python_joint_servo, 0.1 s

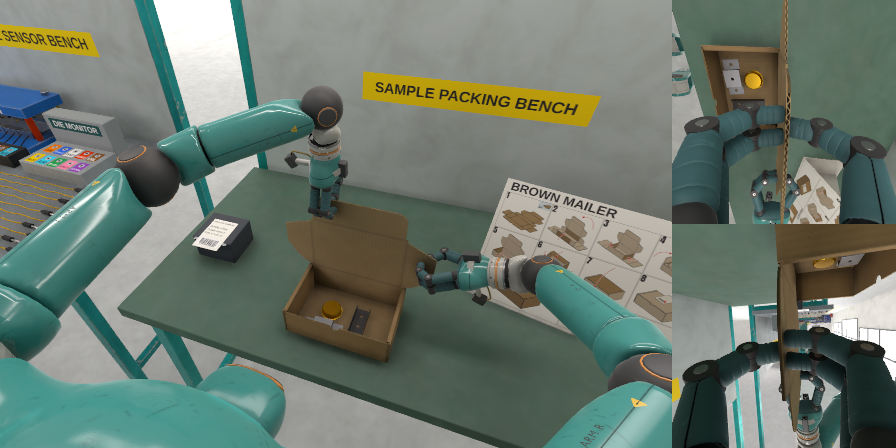R joints 80 58 -89 63 -2 57 -15, 587 -147 162, 12 92 -37, -99 13 1, 0, tips 0 -8 128, 12 7 130, -12 7 130. L joints 101 32 -63 62 -94 99 51, 582 58 265, 7 0 -100, 100 1 7, 0, tips 0 9 129, 12 -6 130, -12 -6 130. Torso joints 474. Base. Camera 22 -186 752, 70 29 -65, 37 -93 -1
right.servo_j([1.401, 1.010, -1.561, 1.096, -0.043, 0.996, -0.264])
right.gripper.move(0.000)
right.move_thumb(0.000, -0.008, 0.128)
right.move_index(0.012, 0.007, 0.130)
right.move_middle(-0.012, 0.007, 0.130)
left.servo_j([1.766, 0.556, -1.102, 1.074, -1.648, 1.722, 0.889])
left.gripper.move(0.000)
left.move_thumb(0.000, 0.009, 0.129)
left.move_index(0.012, -0.006, 0.130)
left.move_middle(-0.012, -0.006, 0.130)
torso.move(0.474)
base.move(0.000, 0.000, 0.000)

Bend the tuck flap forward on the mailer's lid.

right.servo_j([1.401, 1.015, -1.561, 1.106, -0.043, 0.989, -0.262])
right.move_thumb(0.000, 0.004, 0.118)
right.move_index(0.012, -0.005, 0.122)
right.move_middle(-0.012, -0.005, 0.123)
left.servo_j([1.746, 0.601, -1.103, 1.186, -1.685, 1.678, 0.937])
left.move_thumb(0.000, -0.005, 0.118)
left.move_index(0.012, 0.007, 0.122)
left.move_middle(-0.012, 0.006, 0.123)
